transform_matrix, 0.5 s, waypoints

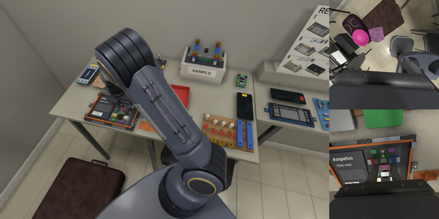R 513 -146 25, 0 1 -100, -77 -63 -1, 34. L 276 406 365, 0 0 -100, 0 -100 0, 110. Base. Head -36 56. Camera 30 -41 674, 46 -33 -83, -59 -81 0
right matrix: 0.634 -0.774 0.003 0.513 -0.774 -0.634 0.007 -0.146 -0.003 -0.006 -1.000 0.025; gripper: 0.034
left matrix: 1.000 0.000 -0.002 0.276 0.000 -1.000 -0.002 0.406 -0.002 0.002 -1.000 0.365; gripper: 0.110
base: 0.000 0.000 0.000
head: -0.631 0.970

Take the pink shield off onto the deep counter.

right matrix: 0.634 -0.774 0.004 0.514 -0.774 -0.634 0.008 -0.146 -0.003 -0.008 -1.000 0.035; gripper: 0.000
left matrix: 1.000 0.000 -0.001 0.276 0.000 -1.000 -0.001 0.406 -0.001 0.001 -1.000 0.365
